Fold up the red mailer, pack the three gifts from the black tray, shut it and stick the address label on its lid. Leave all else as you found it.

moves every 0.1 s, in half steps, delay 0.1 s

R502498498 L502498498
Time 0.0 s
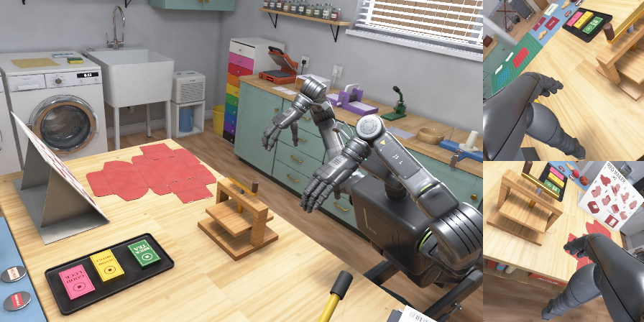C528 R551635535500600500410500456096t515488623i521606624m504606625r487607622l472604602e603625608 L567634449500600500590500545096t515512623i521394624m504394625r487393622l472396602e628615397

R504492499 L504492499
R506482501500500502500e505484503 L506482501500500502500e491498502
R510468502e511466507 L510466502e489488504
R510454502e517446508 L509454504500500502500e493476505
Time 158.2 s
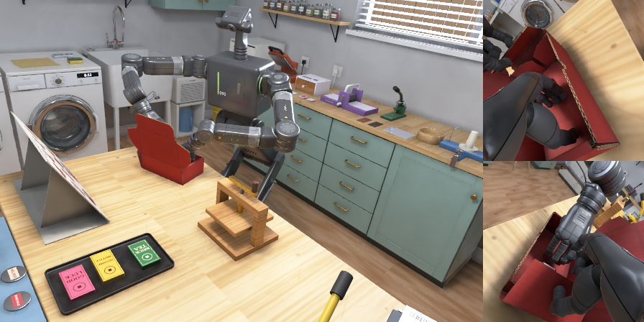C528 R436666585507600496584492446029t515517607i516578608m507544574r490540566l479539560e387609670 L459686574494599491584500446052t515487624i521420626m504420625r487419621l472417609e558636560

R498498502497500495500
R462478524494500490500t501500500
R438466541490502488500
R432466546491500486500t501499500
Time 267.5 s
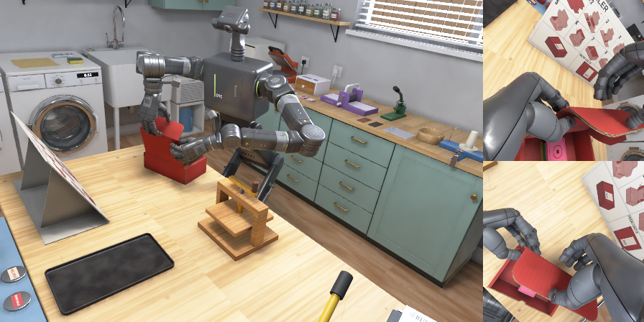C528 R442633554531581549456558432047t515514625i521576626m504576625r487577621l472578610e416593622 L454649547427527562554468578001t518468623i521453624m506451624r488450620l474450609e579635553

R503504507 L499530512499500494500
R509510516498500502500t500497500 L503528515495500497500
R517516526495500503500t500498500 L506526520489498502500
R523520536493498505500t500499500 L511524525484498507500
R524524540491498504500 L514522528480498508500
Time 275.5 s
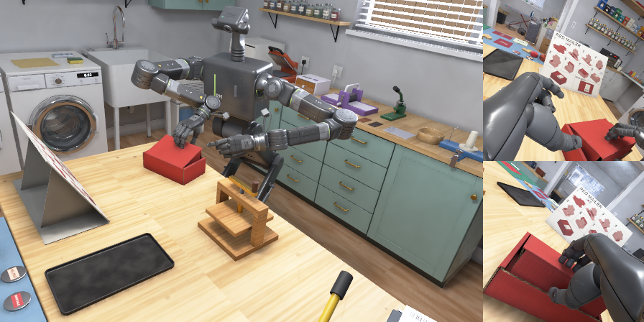C528 R461665583477591466449459424044t516516624i521574625m504575625r488572622l472571610e411605623 L494642544423540549560520578046t515497624i515414625m506456574r490460566l479461560e614624574

R498508502534500477500 L528496494467514499500t500487500i500512500e508526518
R498510502534500477500m500501500 L528496494468514497500t500490500i500505500e504530517
R498512502532500476500l500501500 L530498492466514497500t500491500i500505500e502536517
R498512500527500479500 L530496494467516499500t500502500
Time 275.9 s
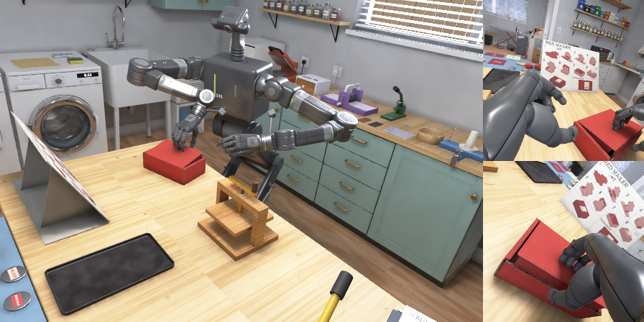C528 R462667584491599489445486418049t516514624i521577625m504578625r488575622l472574610e405605629 L500642543428551546567535566024t515482624i515428626m506456574r490460566l479461560e616629578

R500510500522500484500i500499500m500499500 L530498494467516499500t501490498i501515497m500500499r500500499l500499499
R500508500515500489500 L530496494467514499500t500498500i500503500m500501500r499500500l500499500
R500504502508500493500 L530498494468514497500t500496500r500500501
L532496495468514497500t500496500i500502500r500500501
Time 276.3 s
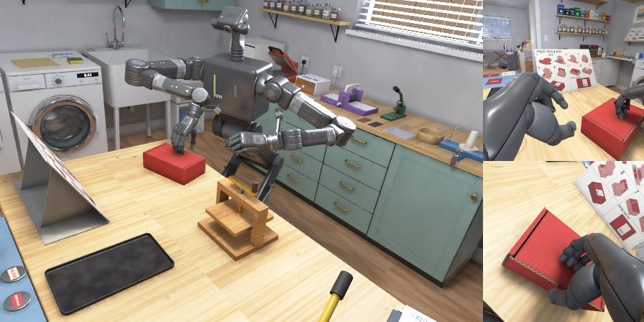C528 R462669584502600504444505417049t516514624i521578625m504578625r488575622l472575610e402606631 L506643541433562540573547549012t516474624i516438624m506456574r490460566l478461559e616634580

R499480504i500498500e500482502 L533498491466514498500t501482495i502517494m500500497r500500497l501500498
R499448506e503462503 L535500489465512500500t499500500i499498500m500499500r500500499l501501500
R480424518500492500500t500501500i500501500r500504500l500503500 L540502484465508500500i499491502
R451422538498478500500i500502500l500506500 L547506482465504500500t499509503m500500502r500500502
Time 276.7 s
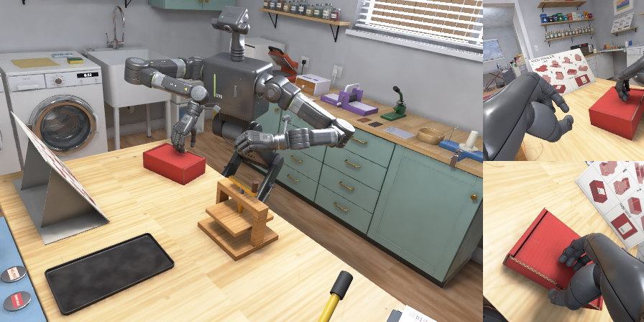C528 R462666585504600505445506417048t516514624i521576625m504578625r488575622l472575610e401603632 L513643539436571530577556531000t516465622i517445622m506457572r490460565l479461559e616637582

R418442558496464499500m500501500 L551510474468498505500r500500501
R395468569496454501500 L554516467472490508500e500546537
R384488572496450501500 L556520459477484511500e499548543
R384494572496450501500 L557524453481480512500e493548539
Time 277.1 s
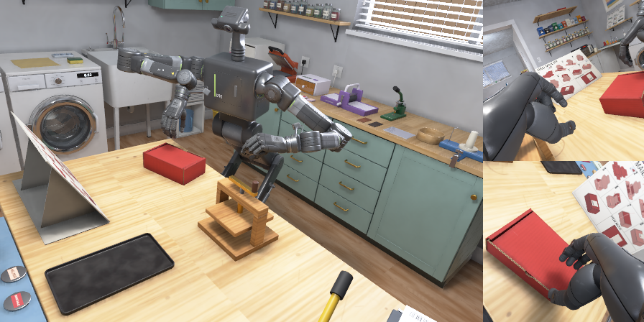C528 R448654594502600504463505407049t516514624i521578625m504578625r488578622l473581610e387598654 L523645533434574513575563519014t515474625i515433626m506456575r490460566l479461560e616645588

R381494574496450499500t499501500r499500500 L560524452480478514500e487550538
R381496574494450501500 L557526453482478515500e484550535
R382496572494450501500 L555524455482478515500e483544531
R382496570494450501500 L550522458485480513500
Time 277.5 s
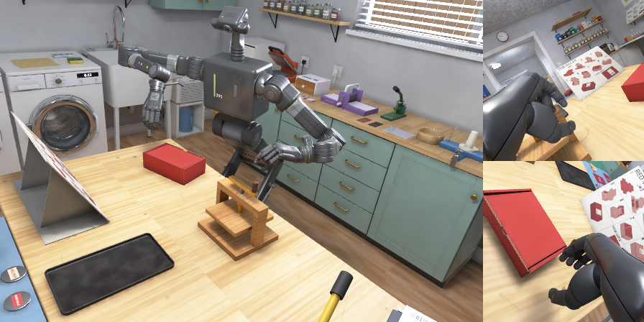C528 R426654607502600502496502400048t515515624i521578625m504579625r487578622l473581610e379603695 L535650523427568494566572520014t515474625i515433626m506457575r490460566l479461560e614654596

R385494567496452501500 L544520461485482511500
R392496564496454501500 L538518466488484510500
R405498557496458501500 L531516470490486508500
R424498547496466501500 L526512477492488507500
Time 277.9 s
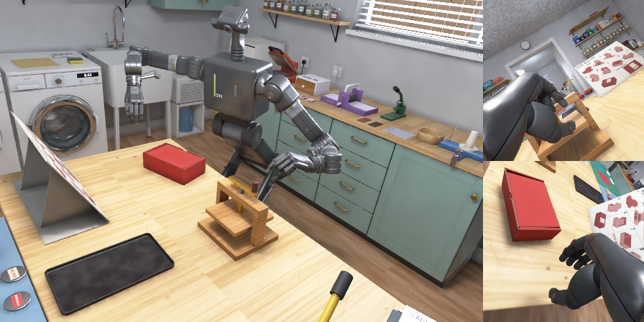C528 R403653620501600498527498404048t515515624i521578625m504579625r487578622l473581610e385607720 L544654515423561478557580520014t515474625i515433626m506457575r490460566l479461560e610662600

R448498531498476502500 L518508484495492503500
R474498515 L508504492498496502500
hold
hold
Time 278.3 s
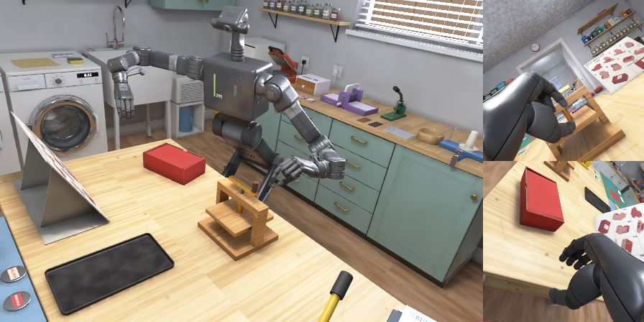C528 R392653627501600496543496410048t515515624i521578625m504579625r487578622l473581610e387608725 L548656511423557471554582520014t515474625i515433626m506457575r490460566l479461560e608664601

hold
hold
hold
R501502496
hold
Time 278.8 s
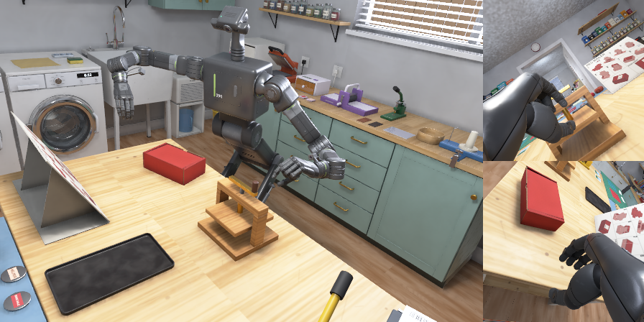C528 R392652627501600496543496410048t515515624i521578625m504579625r487578622l473581610e387608725 L548656511423557471553582520014t515474625i515433626m506457575r490460566l479461560e608665601

hold
hold
hold
B501503500
B502510500
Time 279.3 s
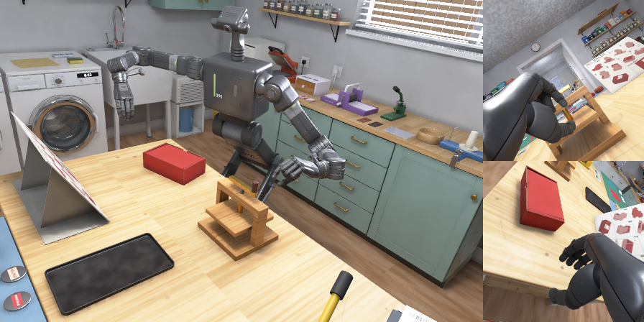C528 R392653626501600496544496410048t515515624i521578625m504579625r487578622l473581610e387608725 L548656511423557471553582520014t515474625i515433626m506457575r490460566l479461560e608665601

B503519500
B505527500
B506534500
B507540500
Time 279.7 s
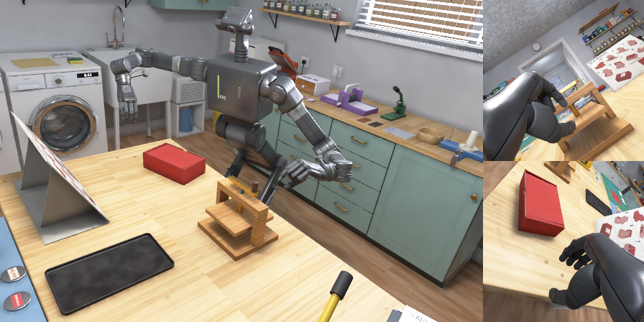C528 R399653620501600496543496410048t515515624i521578625m504579625r487578622l473581610e392608720 L554656505423557471554582520014t515474625i515433626m506457575r490460566l479461560e613665596

L500500498 B508547500
B510552501
B511558501
L503502495500500500500 B511562500
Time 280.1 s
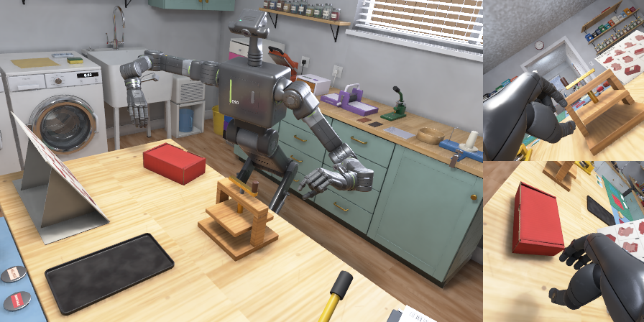C528 R413653605501600496544496410048t515515624i521578625m504579625r487578622l473581610e406608706 L569656491423557471554582520014t515474625i515433626m506457575r490460566l479461560e627665582

B512565500
B513568500
B513569500
B512570500
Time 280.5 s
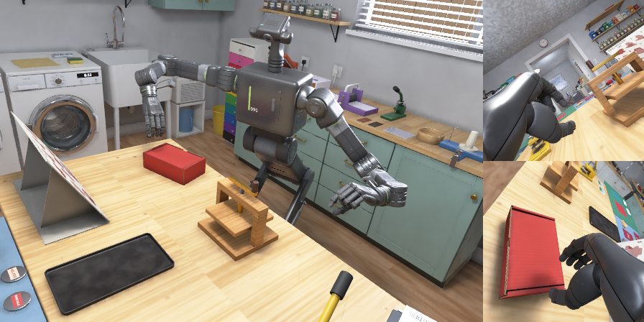C528 R434653585501600496544496410048t515515624i521578625m504579625r487578622l473581610e426608686 L590656470423557471554582520014t515474625i515433626m506457575r490460566l479461560e647664562

B512570501
B513568501
B513566500
B512564500
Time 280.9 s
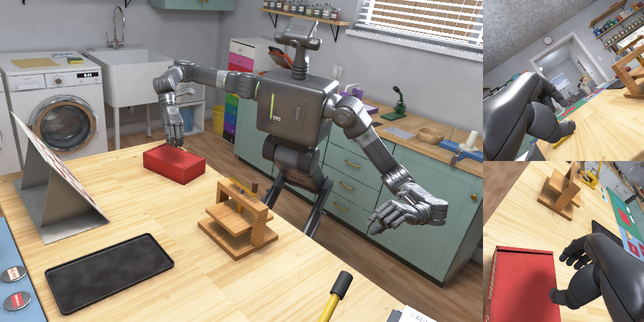C528 R456653564501600496544496410048t515515624i521578625m504579625r487578622l473581610e447608665 L612656449423557471553582520014t515474625i515433626m506457575r490460566l479461560e669664541

B510559500
B510554500
B509550500
B508543500
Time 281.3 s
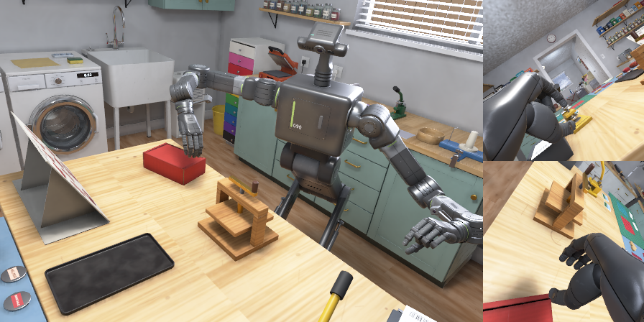C528 R474653546501600496544496410048t515515624i521578625m504579625r487578622l473581610e466608647 L630656431423557471553582520014t515474625i515433626m506457575r490460566l479461560e687664523

B506536500
B505529500
B504522500
B503514500
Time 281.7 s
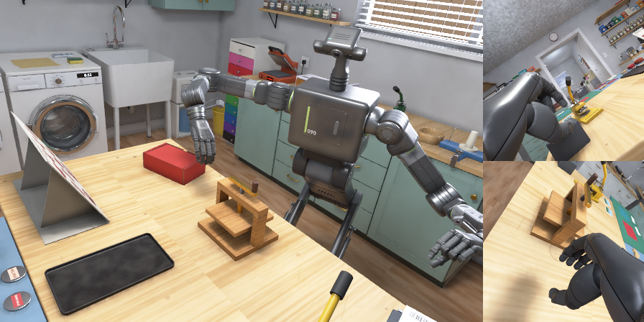C528 R485653535501600497544496410048t515515624i521578625m504579625r487578622l473581610e478608635 L641656421423557471553582520014t515474625i515433626m506457575r490460566l479461560e699664512

hold
hold
hold
hold
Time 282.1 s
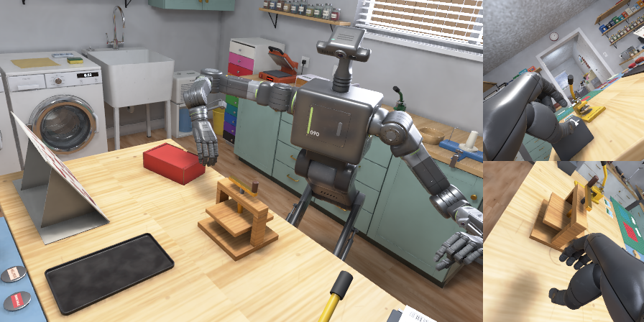C528 R486653534501600496544496410048t515515624i521578625m504579625r487578622l473581610e480608633 L642656419423557471554582520014t515474625i515433626m506457575r490460566l479461560e702664509

hold
L500500498
hold
hold
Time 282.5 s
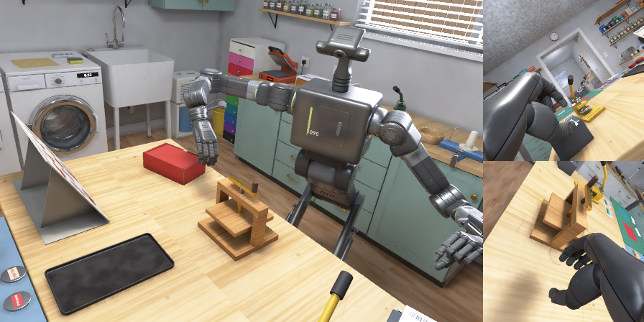C528 R486653534501600496544496410048t515515624i521578625m504579625r487578622l473581610e480608633 L642656419423557471553582520014t515474625i515433626m506457575r490460566l479461560e702665509

R498500500
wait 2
L485514474
L470530448
L457544425500502500500
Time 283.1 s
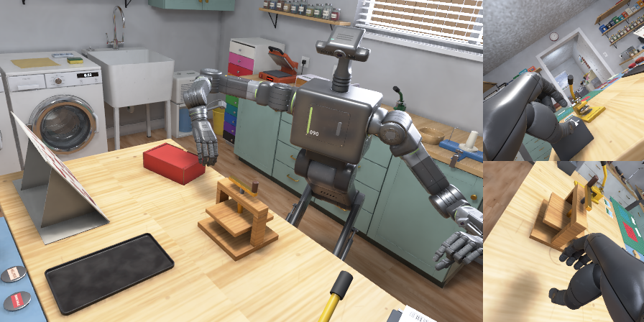C528 R486653534501600496544496410048t515515624i521578625m504579625r487578622l473581610e480608632 L641657418423557471553582520014t515474625i515433626m506457575r490460566l479461560e701665508

L454550420
L460544430
L469534446500500498500
L482518469
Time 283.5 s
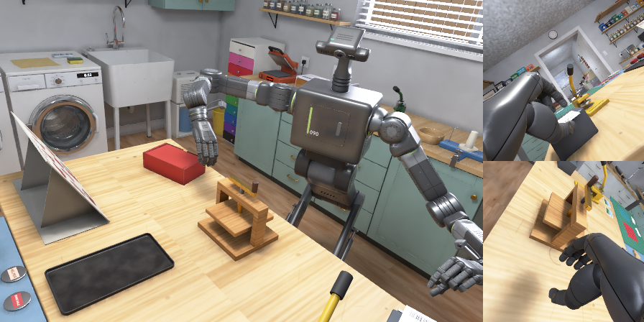C528 R486653534501600497544496410048t515515624i521578625m504579625r487578622l473581610e480608632 L633666404423557472553582520014t515474625i515433626m506457575r490460566l479461560e691665494

hold
hold
hold
hold
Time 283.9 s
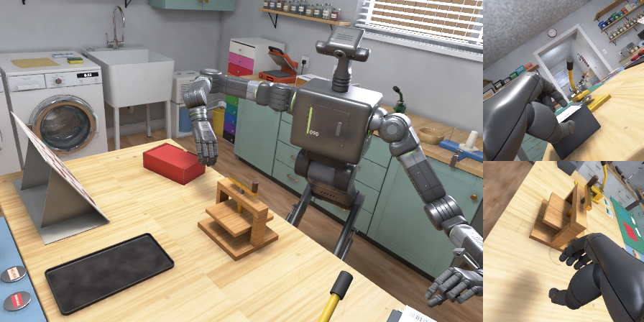C528 R486653534501600496544496410048t515515624i521578625m504579625r487578622l473581610e480608632 L631668400423558472554582520014t515474625i515433626m506457575r490460566l479461560e688665490

hold
L502498498
hold
hold
hold
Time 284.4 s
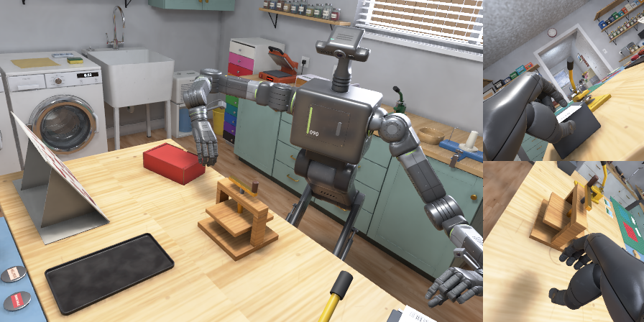C528 R486653534501600496544496410048t515515624i521578625m504579625r487578622l473581610e480608632 L631668400423558472554582520014t515474625i515433626m506457575r490460566l479461560e688665490

Rt500503500i500497500m500497500r500497500l500499500 L485506486e491496486
Rt500505500i500495500m500492500r500495500l500493500 L470514471e474494470
Rt500505500i500495500m500493500r500495500l500490500 L462516459
Rt500504500i500495500m500495500r500495500l500497500 L462512459
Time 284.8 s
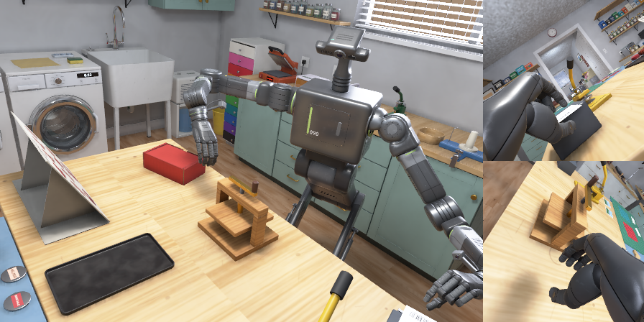C528 R486653534501600496544496410043t515518624i521575625m504575625r487576622l473578610e480608632 L629670397423558472554582520014t515474625i515433626m506457575r490460566l479461560e686664488

Rt500504500i500495500m500496500r500495500l500497500 L469504466
Rt500504500 L479500477
Rt500501500i500499500m499500500 L490498488
Rt501507499i500496500m500498500
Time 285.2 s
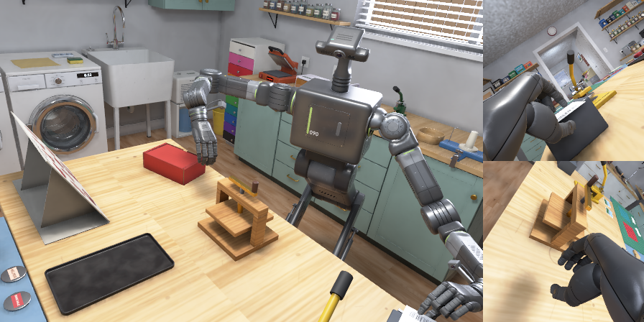C528 R486653534501600496544496410031t515523624i521569625m504569625r487570622l473572610e480608632 L623671390423558472554582520014t515474625i515433626m506457575r490460566l479461560e678663481

Rt500502500i500499500m500499500
Rt500505499i500497499 L500498502
Rt499499500i500501500
hold
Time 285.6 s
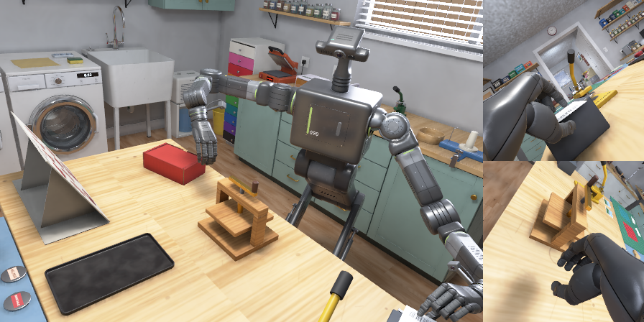C528 R486653534501600496544496410026t515527624i521567625m504568625r487569622l473571610e480608632 L622671389423558472554582520014t515474625i515433626m506457575r490460566l479461560e678663480

hold
R502498502i500501500
hold
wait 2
Lt501495500i500503500
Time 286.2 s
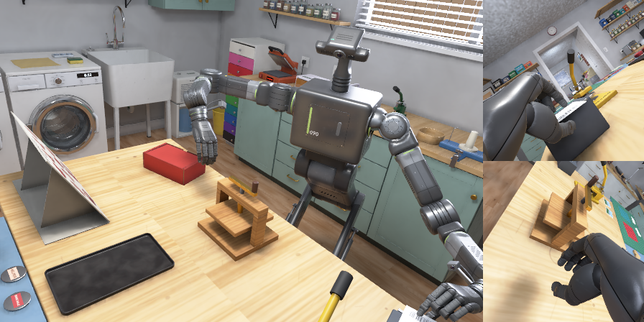C528 R486653534501600496544496410027t515526624i521568625m504568625r487569622l473571610e480608633 L622671389423558472554582520014t515474625i515433626m506457575r490460566l479461560e678663480

Lt500492500i500505500
Li500506500
Lt500494500i500506500
Lt500494500i500506500
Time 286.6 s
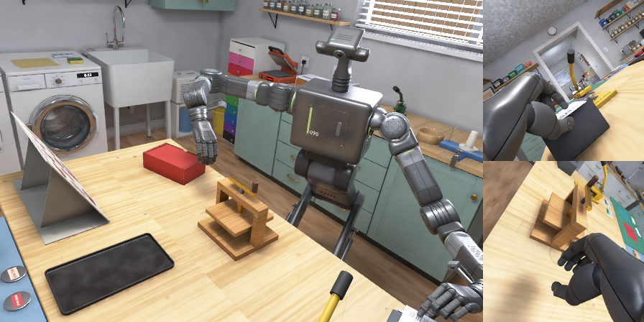C528 R486653534501600496544496410027t515526624i521568625m504568625r487569622l473571610e480608633 L622671389423558472554582520004t515467625i515438626m506457574r490460566l479461560e678663480

Lt500494500i501506500
Lt500494500i501506500
Lt500494500i501506500
Lt501494498i501506498m500500499r500500499
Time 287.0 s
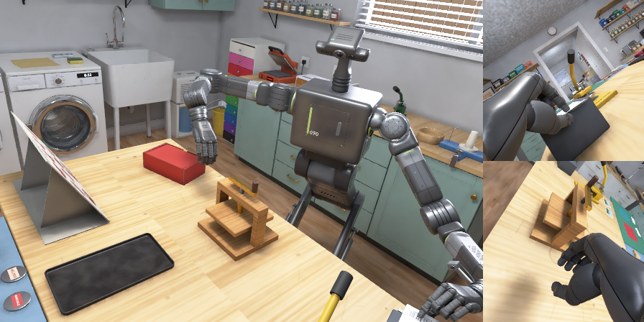C528 R486653534501600496544496410027t515526624i521568625m504568625r487569622l473571610e480608633 L622671389423558472554582520000t515461625i516443627m506457574r490460566l479461560e678663480

Lt501489495i502511495m500500497r500500497l500500498
Lt502485494i503516493
Lt501489495m500500497r500500497l501500497
L502500502500500500500m500500497r500500497
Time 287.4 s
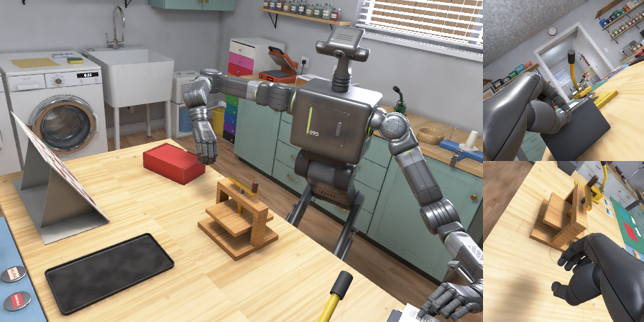C528 R486653534501600496544496410027t515526624i521568625m504568625r487569622l473571610e480608633 L622671389423557472554582520000t516456623i517444626m506457572r490460564l479461558e678663480

Lm500500497r500500497l501499497
Lm500500497r500500497
Lm500500497r500500497l500500498
Lm500500497r500499497l500500498
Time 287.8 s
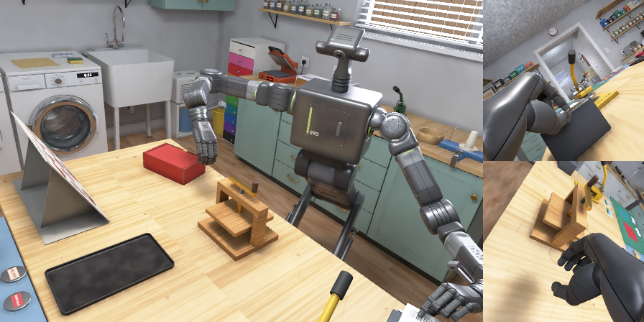C528 R486653534501600496544496410027t515526624i521568625m504568625r487569622l473571610e480608633 L622671389423557472554582520000t516457623i517445626m506456568r490460560l479460555e678663480

hold
Lm500500497r500499498l500499498
L502496502503500497500
L502488502507500495500
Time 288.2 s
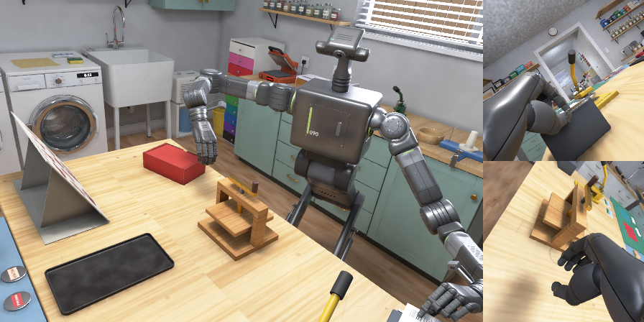C528 R486653534501600496544496410027t515526624i521568625m504568625r487569622l473571610e480608633 L622671389423557472554582520000t516457623i517445626m506456564r490459557l479460552e678663480

L503480505510502492500m500499499r499499499l500499499
L505472505510500490500
L507466508511500488500
L508462510510500490500t501491497r500498499l500499500
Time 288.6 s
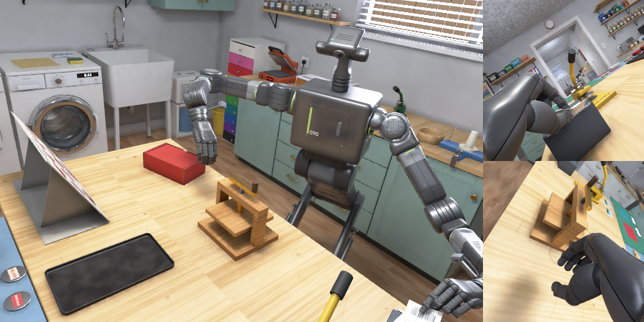C528 R486653534501600496544496410027t515526624i521568625m504568625r487569622l473571610e480608633 L623667390426563476558578525000t516456623i518446625m506456563r490458556l478459551e681661480

L510456512510500492500
L511454515508500493500e538472502
L515452518505500495500
L516452520500500500500
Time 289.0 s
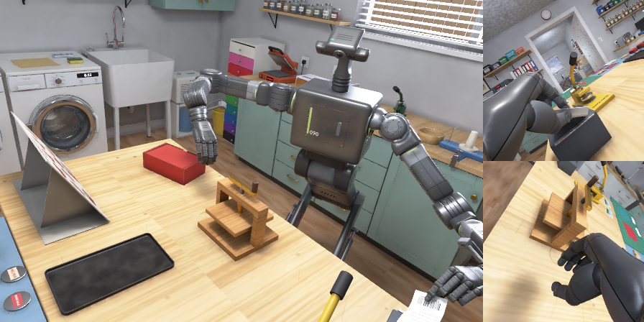C528 R486653534501600496544496410027t515526624i521568625m504568625r487569622l473571610e480608633 L625659393430568480562572530000t515456623i518446625m506455563r490457556l478458551e687656481

L518446522492500508500
L518444531482502516500
L506450555480508518500
L490466582482516516500
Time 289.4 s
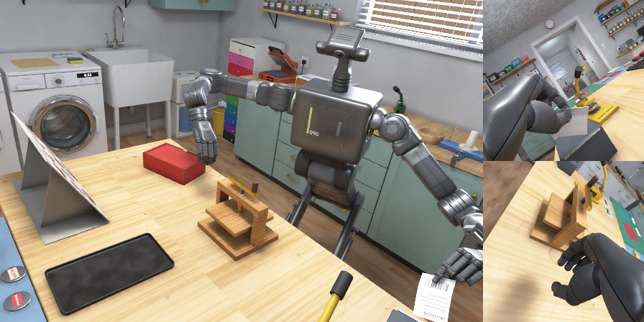C528 R486653534501600496544496410027t515526624i521568625m504568625r487569622l473571610e480608633 L628649398426562476558578524000t515456623i518446625m506455563r490457556l478458551e693655484

L474482599489522512500
L466498607494524507500e513530550
L462504608499524504500e514524548
L462506606499524504500e510524545
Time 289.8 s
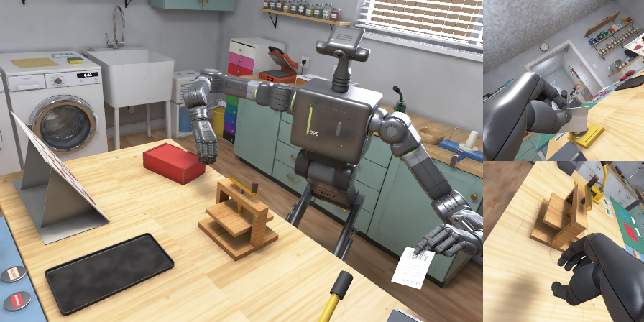C528 R486653534501600496544496410027t515526624i521568625m504568625r487569622l473571610e480608633 L623646417419556482555583510000t515456623i518446625m506455563r490457556l478458551e695662494

R500498500 L464506598499524504500e503522540
L468506589497522503500
L474504570498518502500
L480504553500514502500t502491497
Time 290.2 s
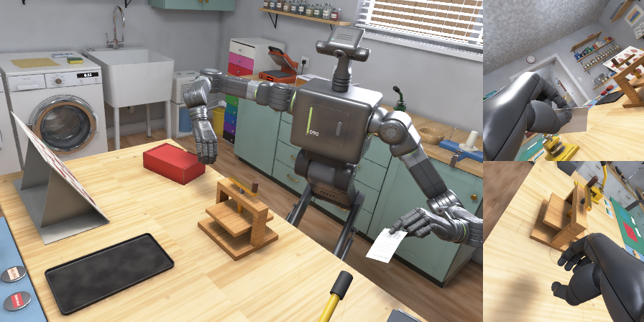C528 R486653534501600496544496410027t515526624i521568625m504568625r487569622l473571610e480608633 L616647436416554493554584501000t515456623i518446625m506455563r490457556l478458551e696666502

L487502530
hold
hold
hold
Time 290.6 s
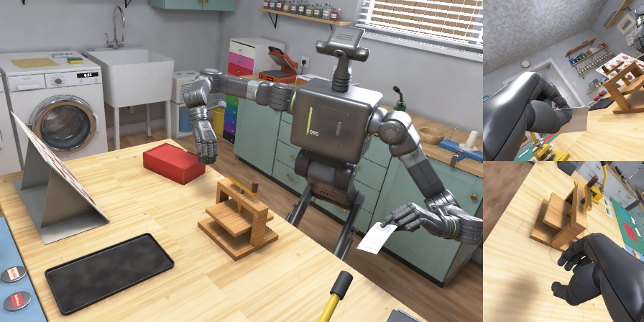C528 R486653534501600496544496410027t515526624i521568625m504568625r487569622l473571610e480608633 L613648441415553497553585499000t516456623i518446625m506455563r490457556l478458551e696668505

hold
hold
B500499500
B498494501
L500498500 B496488502
